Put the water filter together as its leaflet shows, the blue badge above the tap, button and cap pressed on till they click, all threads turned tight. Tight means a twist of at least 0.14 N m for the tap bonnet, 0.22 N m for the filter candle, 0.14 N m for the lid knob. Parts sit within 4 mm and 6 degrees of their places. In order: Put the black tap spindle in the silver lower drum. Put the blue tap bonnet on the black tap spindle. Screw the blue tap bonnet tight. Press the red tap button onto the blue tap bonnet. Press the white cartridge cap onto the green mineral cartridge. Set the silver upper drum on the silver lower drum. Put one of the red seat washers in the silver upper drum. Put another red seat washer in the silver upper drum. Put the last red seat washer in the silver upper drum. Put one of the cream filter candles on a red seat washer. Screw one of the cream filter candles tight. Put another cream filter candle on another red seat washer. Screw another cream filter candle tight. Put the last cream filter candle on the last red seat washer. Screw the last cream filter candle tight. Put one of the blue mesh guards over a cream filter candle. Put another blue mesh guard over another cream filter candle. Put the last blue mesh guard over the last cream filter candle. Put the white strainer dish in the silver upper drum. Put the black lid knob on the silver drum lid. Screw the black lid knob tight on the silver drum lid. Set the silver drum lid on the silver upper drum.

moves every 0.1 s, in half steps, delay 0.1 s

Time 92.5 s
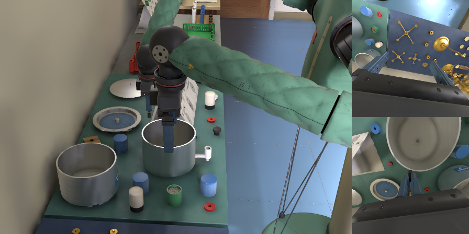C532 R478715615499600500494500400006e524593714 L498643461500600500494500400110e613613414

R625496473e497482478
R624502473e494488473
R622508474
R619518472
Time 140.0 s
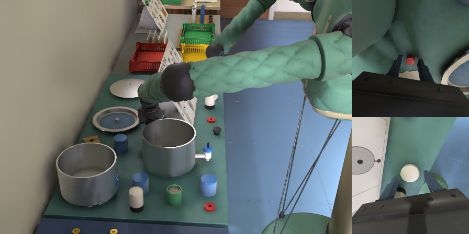C532 R546759729500600500590500544068e631643800 L478763644508599512417500556040e506644533

hold
L501496498500500500460
hold
hold
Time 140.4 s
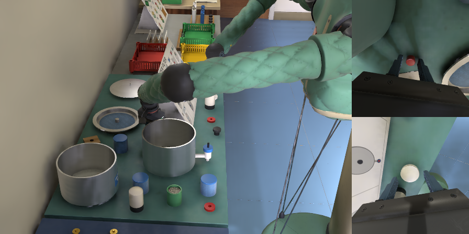C532 R546759729500600500590500544068e631643800 L478764644508599512417500556036e506644533

hold
hold
hold
L501466498
L503432497e496464495
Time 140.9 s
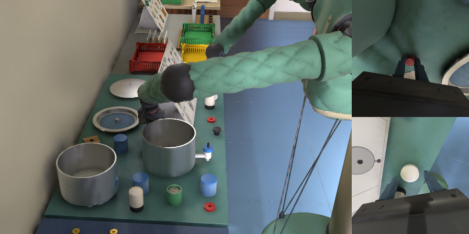C532 R546759729500600500590500544068e631643800 L478763644508599512417500556023e506644533

L507400489501502502500e495440485
L515388481500504500500e498438473
L525384472499508498500e502438464
Re491508498 L538386466499510498500e506438457
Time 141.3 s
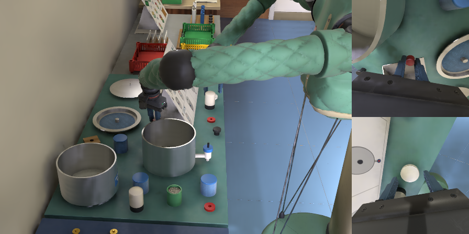C532 R546759729500600500590500544068e631643800 L479746642507599512418499557023e506632527

L559404459500512500500e509444453
L578424453500516500500e512454450
L595446446499518498500e514464450
L602472444499518498500
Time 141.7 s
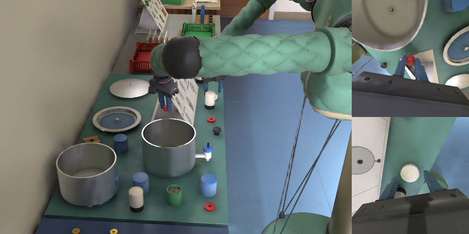C532 R546759729500600500590500544068e631643800 L491725634508599511423499564023e508617515

L607492440499520498500
L608502436498520499500e514498456
L607514432498520499500e514502456
L599524433500520500500e514512458
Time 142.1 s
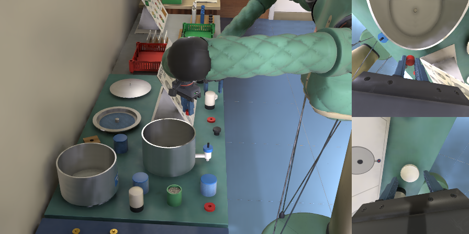C532 R546759729500600500590500544068e631643800 L515722620510599509434500576023e512613502

L585540428500518500500e514522458
L566546434500516500500e513528461
L547542448499514498500e509528474
L530532462499510498500e506522486
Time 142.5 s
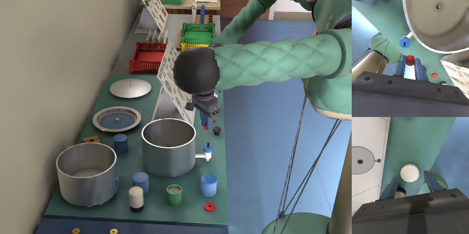C532 R546759729500600500590500544068e631643800 L531730608511599508444499583023e516616492

L517516480500506500500
hold
L501498498
hold
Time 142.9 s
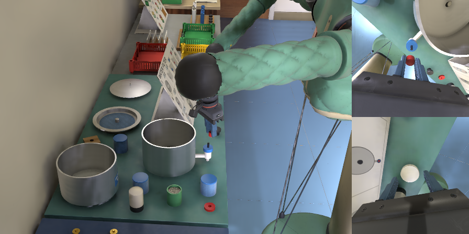C532 R546759729500600500590500544068e631643800 L535734603512599507448500586023e517618489

hold
hold
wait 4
L491512492
L481526485
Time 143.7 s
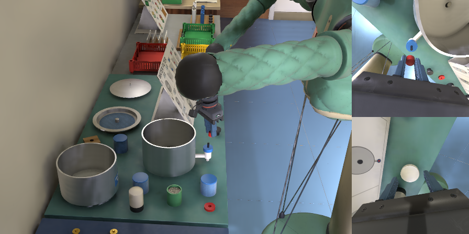C532 R546759729500600500590500544068e631643800 L534734603512599507448500586023e517618489

L486528488
L496522495500500500500
hold
hold
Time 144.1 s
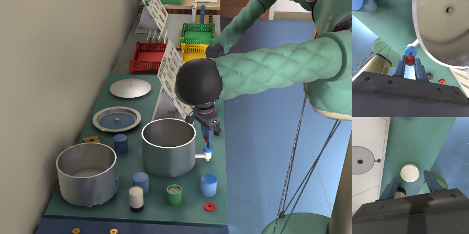C532 R546759729500600500590500544068e631643800 L531740601512599507448500586023e517622488

hold
hold
L501500498
L501504498
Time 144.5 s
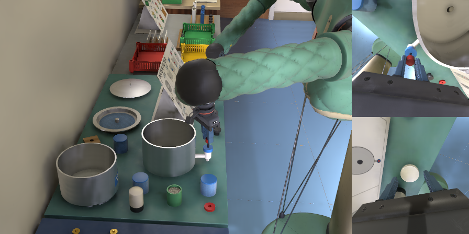C532 R546759729500600500590500544068e631643800 L532741601512599507448500586023e517622489

L502508499
L502510499500502500500
L501510498
L501508498
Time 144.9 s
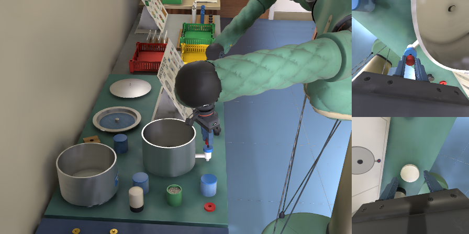C532 R546759729500600500590500544068e631643800 L532742601512599507449500586023e517623489

L501508498
L501510498
L501514498
L501498498
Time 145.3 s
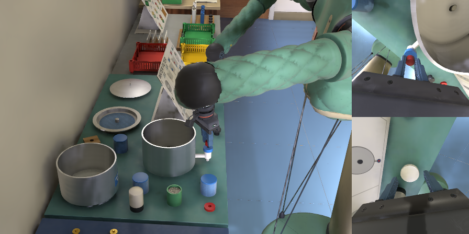C532 R546759729500600500590500544068e631643800 L532744601512599507449500586023e517624489

hold
hold
hold
hold
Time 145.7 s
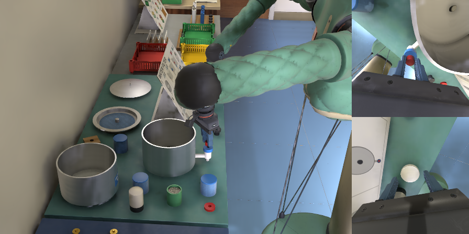C532 R546759729500600500590500544068e631643800 L531744601512599507449500586023e517624489

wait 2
R502500499
R500504500
R500508500
R500508500
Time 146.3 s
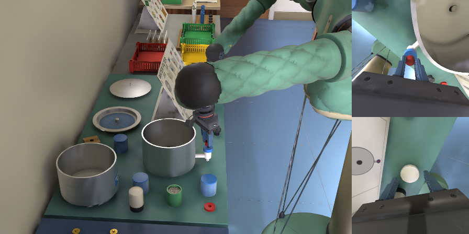C532 R546760729500600500590500544068e631643800 L532744601512599507449500586023e517624489

R502508501
R502508499
R502508499
R502506499
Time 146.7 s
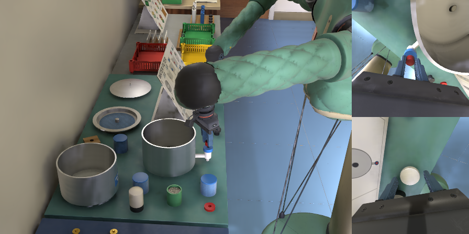C532 R545762730500600500590500544068e630644800 L532744601512599507449500586023e517624489

hold
hold
R501496498500500500460 L503498497500500500510
R501496498500500500460
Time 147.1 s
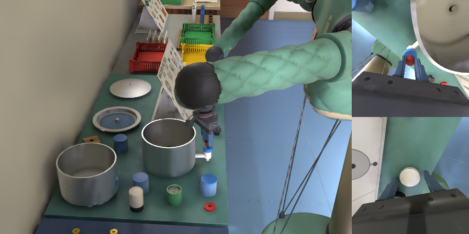C532 R546763730500600500590500544068e630645800 L532744601512599507449500586023e517624489

R499496498501500502460 L502498499
R500496500501500502490
R502498499500500500490
R502498499500500500490 L501496498
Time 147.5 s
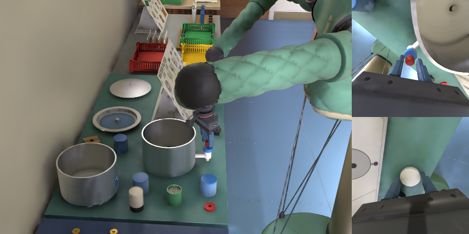C532 R545763730499600500590501544050e630645800 L532744601512599507449500586033e516624489

R501496498
hold
hold
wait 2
R501462498 L503466495
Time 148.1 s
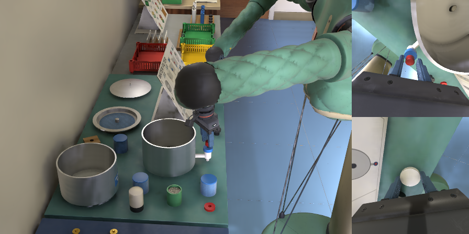C532 R545763730500600500590501544050e630645800 L532744601512599507449500586033e517624489

R500424492 L506436484
R494396475 L512424450499500504500e527446452
R488390453 L521434412497500505500e546450425
R479396431 L522440393496500507500e562454406
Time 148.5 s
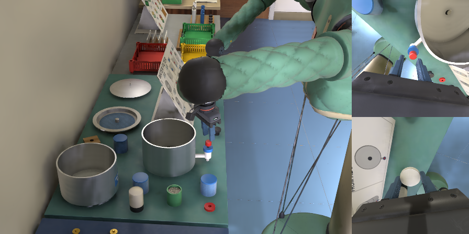C532 R545750727499600500590501545050e633641801 L533733596511599506449500586033e520617482

R475412409 L522446387496500507500e572458401
R471434392 L520448387495500506500
R471452383 L519448390495500504500
R474468378e382544463 L516448388498500501500
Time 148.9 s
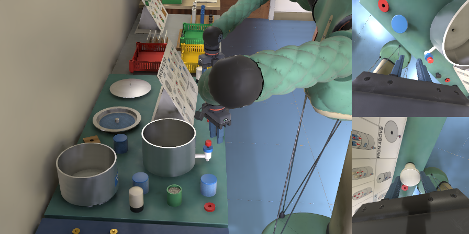C532 R539731709499600500590501544050e622643799 L537721573505600504449499586033e537607459

R476474373e373544453 L518446386501500496500
R478480373e372550445 L518448386502500493500e635496394
R480486372e373552434 L516450387502500493500e642510403
R479488375e375548427 L514450389502500493500e643524413
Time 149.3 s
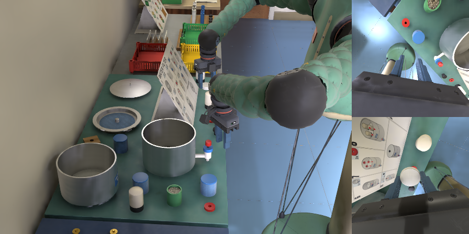C532 R534726686500600500590500544050e597652790 L540712552506600504449499586033e565605435

R477488375e377546418 L516450388e650540421
R479488381e387540415 L516450393e642552438
R479488381 L516450393498500501500e648566449
R479488383 L519450396497500503500
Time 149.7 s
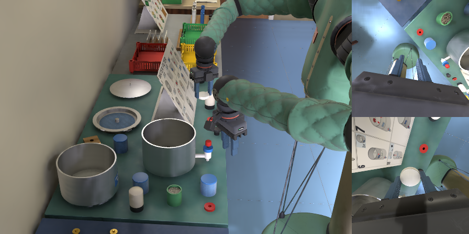C532 R529724659500600500590500544050e572661774 L543701528510599506449500586033e600614417

R479490387500500500500 L518452401495500506500
R477492384 L520450400494500508500e618566489
R477492382 L520452402492500509500
R476492378e416516381 L520458415490500509500
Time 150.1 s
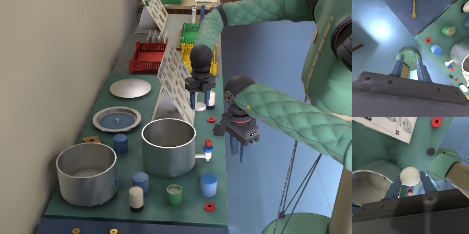C532 R524722633500600500590500544050e552668753 L546691506507600505449499586033e632632411

R476496373 L516466435492500509500
R474498374 L509478462
R475500376
R476502378 L502496499498500501500
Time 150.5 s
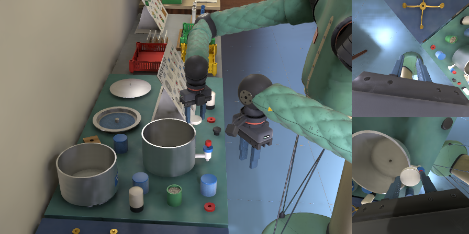C532 R518721602500600501590499544050e535672727 L550683489500600501449499586033e648641412

R477504375
R477510375e461506370
R476520380
R474532380 L503496503
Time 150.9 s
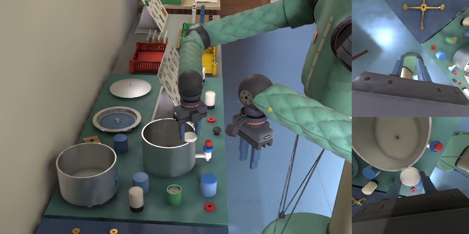C532 R512723576501600501590499544050e526675701 L549683488500600500449500586033e649641412

R472544387
R473550395
R474554399
R478546421
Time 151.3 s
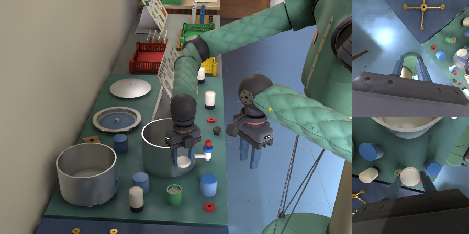C532 R506732550501600501590499545050e523678675 L550683488500600500449500586033e648641412

R484536440
R490522467
R497508490
hold
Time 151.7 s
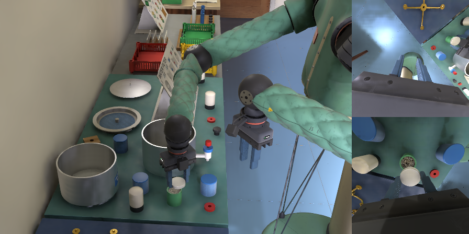C532 R502741536500600501590499544050e524681661 L550683488500600500449500586033e648640412

hold
hold
hold
hold
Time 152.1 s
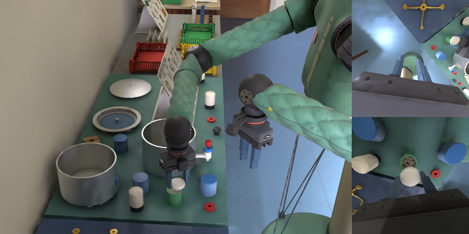C532 R502741536500600500590500544050e524681661 L550683489500600500449500586033e648640412

hold
hold
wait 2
R501496504 L502496506
R502496506
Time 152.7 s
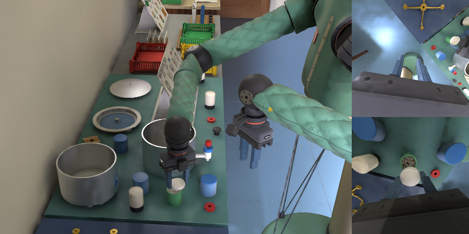C532 R502741536500600500590500544050e524681661 L550683489500600500449500586033e648640412

L502496506
hold
hold
hold
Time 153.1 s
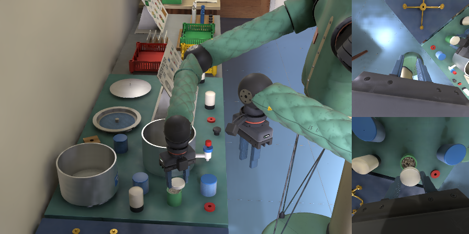C532 R502741536500600500590500544050e524681661 L549683489500600500449500586033e647640412

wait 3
R491512519
R483526534
R486532531
R496526514
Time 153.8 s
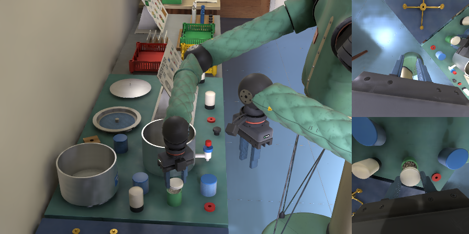C532 R500744540500600500590500545050e525682664 L549683489500600500449500586033e647640412

R501514502
hold
hold
hold
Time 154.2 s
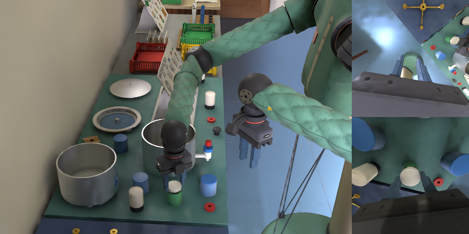C532 R499748541500600500590500544050e525684665 L549683489500600500449500586033e648640412

hold
R503502503
R503506503500498500500
R502508501
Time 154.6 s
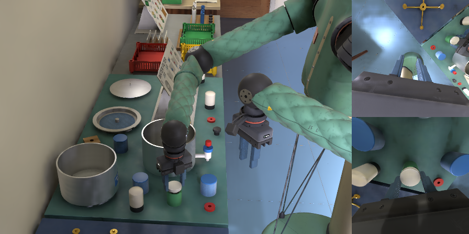C532 R499749541500600500590500545050e525684665 L549683489500600500449500586033e647640412

R502508501
R502510501
R502508501
R502512501
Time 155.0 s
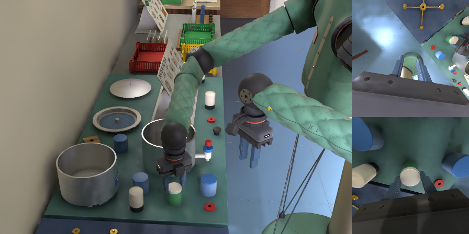C532 R499751541500600500589500545050e526685665 L549683489500600500449500586033e648640412

hold
R502496501
hold
hold
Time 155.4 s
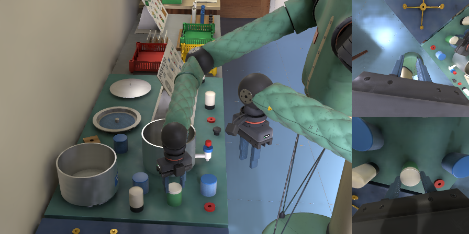C532 R499751541500600500589500545050e526685665 L549683489500600500449500586033e647640412

hold
hold
hold
R502464506
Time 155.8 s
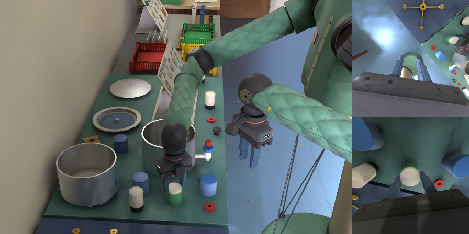C532 R499751541500600500589500545050e526685665 L549683489500600500449500586033e648640412

R502428512
R500400527
R499392546
R496390564
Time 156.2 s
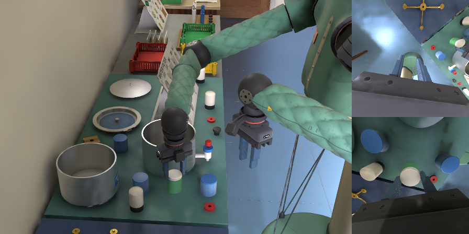C532 R499738544500600500589500545050e523680668 L549683489500600500449500586033e648640412

R495392575
R496406583
R497416593
R495436606
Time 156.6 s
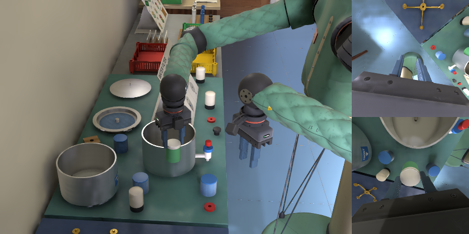C532 R498714562500600500589500545050e521670683 L549683489500600500449500586033e648640412

R493468615
R493510615
R494548606
R498578578
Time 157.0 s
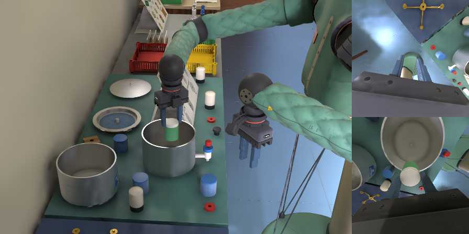C532 R496710582500600500589500545050e524667705 L549683489500600500449500586033e648640412

R501588552
R504576532
R503556522
R503526511
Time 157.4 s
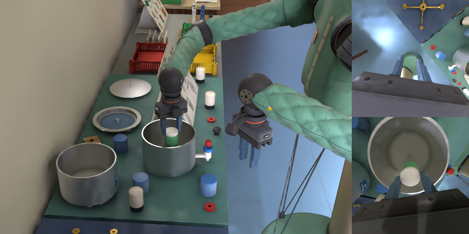C532 R496729595500600500589500545050e531674716 L549683489500600500449500586033e648640412

hold
hold
R501496502
hold
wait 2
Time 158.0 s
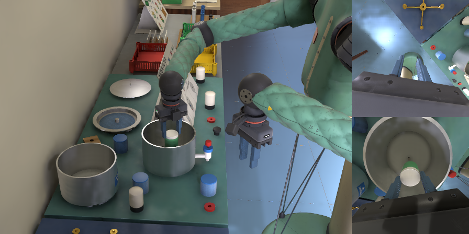C532 R496732596500600500589500545050e532676717 L549683489500600500449500586033e648640412

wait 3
R496516514
R489538524e509510508
R489550524e511514507
R494548516
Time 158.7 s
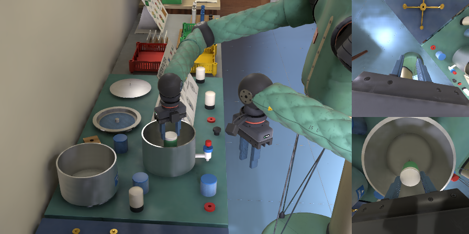C532 R495736598500600500589500545050e534677719 L549683489500600500449500586033e648640412

R498538509
R501526504
R502510501
hold
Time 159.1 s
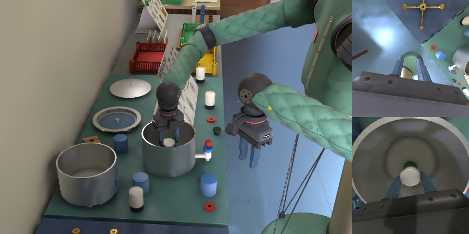C532 R493744601500600500589500545050e536680719 L549683489500600500449500586033e648640412

R502496501
hold
R502498501
R502502501
R502506501
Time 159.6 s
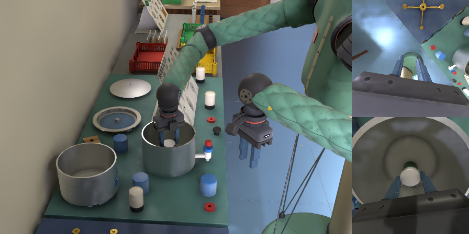C532 R494746600500600500589500545050e536681719 L549683489500600500449500586033e648640412

R502508501498500501500
R501508502
R501508502
R502508501
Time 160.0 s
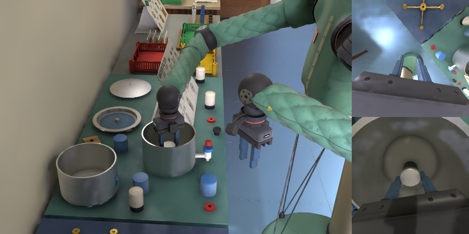C532 R494748600500600499589500545050e536682719 L549683489500600500449500586033e648640412

R502508501
R502506501
R502496501
R501496502
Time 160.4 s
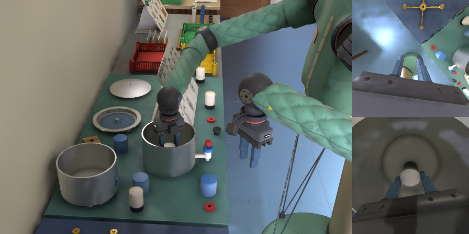C532 R494750600500600500589500545050e537683719 L550683489500600500449500586033e648640412

hold
hold
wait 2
R502498501500500500511
hold
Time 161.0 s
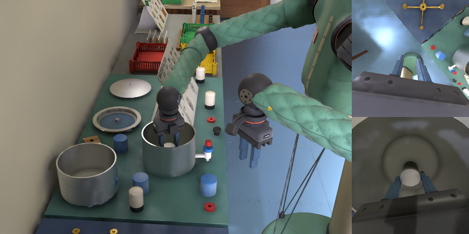C532 R494750600500600499589500545050e537683719 L549683489500600500449500586033e648640412

hold
hold
R501494502 L501498504
R501468502 L490510524
R500432500 L478526551
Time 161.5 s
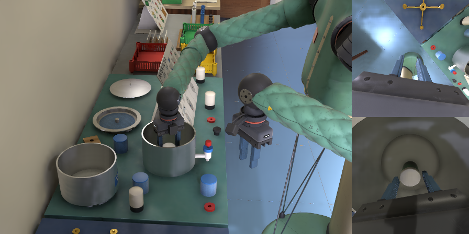C532 R494749600500600500589500545061e537683719 L549683489500600500449500586033e648640412

R481406491500496500500 L468544574
R457396482500488500493 L463560586500500500506
R429408467500480500500 L467578583
R408430457500474500482 L473592575501500502513
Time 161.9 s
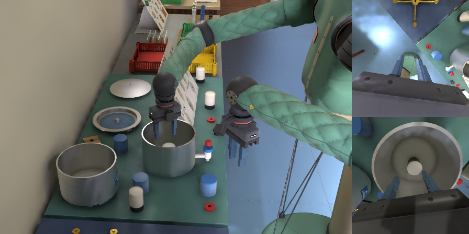C532 R489732598500600499587500549061e532675717 L543693504500600500449500586033e627628411

R392454447500474500500 L477604568e363456531
R387474444501480502489 L477606563501500502506
R386484442501486502500 L476606559
R387486444501492502500 L478610557
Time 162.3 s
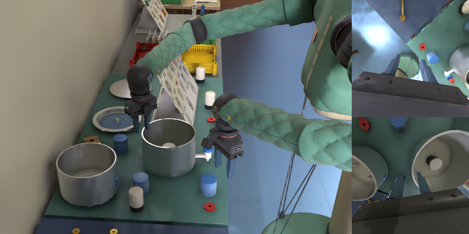C532 R470722589501600500578500562034e523665701 L537712516501600500449501586052e599619417

R399496449501494502500 L477608555e370514560
R413510455 L478610557
R448530472499498502500 L482608545e391534562
R481546491 L490606528501500502503
